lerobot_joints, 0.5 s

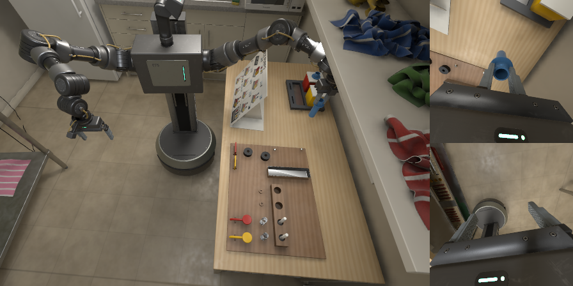R joints 137 33 -129 103 -72 35 152, 511 -302 153, 0 0 -100, 0 -100 0, 110. L joints -25 138 -24 57 -67 66 75, 366 746 220, 0 0 -100, -5 100 0, 30. Torso joints 611. Base. Camera 1072 196 949, -54 4 -84, 3 100 2
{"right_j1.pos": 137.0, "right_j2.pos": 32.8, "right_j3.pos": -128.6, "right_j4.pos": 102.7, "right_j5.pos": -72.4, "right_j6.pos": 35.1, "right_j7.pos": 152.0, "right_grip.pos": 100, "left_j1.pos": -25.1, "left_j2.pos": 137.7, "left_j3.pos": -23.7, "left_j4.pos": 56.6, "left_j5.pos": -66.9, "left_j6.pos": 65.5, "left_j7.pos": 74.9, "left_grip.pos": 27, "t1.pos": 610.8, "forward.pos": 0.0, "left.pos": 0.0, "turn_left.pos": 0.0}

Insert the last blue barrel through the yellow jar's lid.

{"right_j1.pos": 137.1, "right_j2.pos": 32.9, "right_j3.pos": -128.5, "right_j4.pos": 102.9, "right_j5.pos": -72.4, "right_j6.pos": 35.1, "right_j7.pos": 152.2, "right_grip.pos": 100, "left_j1.pos": -18.5, "left_j2.pos": 135.4, "left_j3.pos": -45.5, "left_j4.pos": 51.6, "left_j5.pos": -61.3, "left_j6.pos": 74.3, "left_j7.pos": 58.4, "left_grip.pos": 20, "t1.pos": 610.8, "forward.pos": 0.0, "left.pos": 0.0, "turn_left.pos": 0.0}
